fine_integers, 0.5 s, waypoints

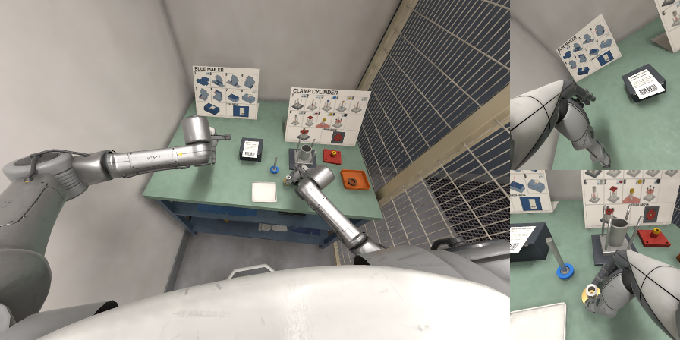R 549 -250 45, 15 51 -85, 78 -58 -22, 16, tips 15 27 134, 17 71 135, 7 48 71, -11 45 63. L 643 82 209, 0 0 -100, -100 0 0, 104, tips 9 10 133, 25 -112 135, 6 -113 135, -11 -113 131. Base. Camera 127 -12 756, 57 -9 -82, -16 -99 0
54899,-24989,4458,-24235,-11270,-5033,1587,1467,2697,13431,1670,7053,13535,695,4756,7076,-1110,4507,6314,64293,8177,20861,22211,-22204,-34,10370,877,988,13310,2491,-11247,13484,649,-11253,13532,-1138,-11317,13131,0,0,0

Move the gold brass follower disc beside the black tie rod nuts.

54888,-25023,3581,-24239,-11262,-5032,83,1574,3986,13119,1746,5894,13227,702,4747,7112,-1125,4542,6289,64288,8166,20866,22206,-22198,-29,10370,877,988,13310,2492,-11248,13484,649,-11252,13532,-1138,-11317,13131,0,-1,0
